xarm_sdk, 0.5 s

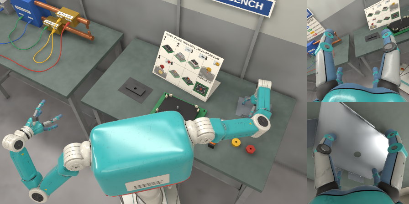R 285 -724 18, -2 1 -100, 69 72 0, 122, tips 0 -68 123, 78 0 119, 0 68 123, -77 0 119. L 281 399 355, 72 -64 -25, -55 -76 34, 126, tips 0 73 123, 73 0 123, 0 -73 123, -73 0 123. Base. Camera -563 15 1522, 56 -8 -82, -20 -98 -4
right.set_servo_cartesian([284.8, -724.2, 17.6, -179.7, -1.0, 136.2])
right.set_gripper_position(822)
right.move_thumb(0.0, -67.7, 123.0)
right.move_index(78.0, 0.0, 118.9)
right.move_middle(0.0, 67.7, 123.2)
right.move_ring(-77.2, 0.0, 119.0)
left.set_servo_cartesian([281.4, 399.1, 355.4, 127.0, -64.9, 14.3])
left.set_gripper_position(850)
left.move_thumb(0.0, 72.7, 123.1)
left.move_index(72.8, 0.0, 123.1)
left.move_middle(0.0, -72.8, 123.1)
left.move_ring(-72.8, 0.0, 123.1)
base.move(0.0, 0.0, 0.0)

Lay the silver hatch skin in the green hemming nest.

right.set_servo_cartesian([285.2, -718.0, 40.5, -180.3, 0.6, 135.5])
right.move_thumb(0.0, -67.8, 123.0)
right.move_index(25.9, 0.0, 124.9)
right.move_middle(0.0, 68.0, 122.8)
right.move_ring(-26.7, 0.0, 125.0)
left.set_servo_cartesian([281.7, 398.9, 355.4, 127.0, -64.9, 14.2])
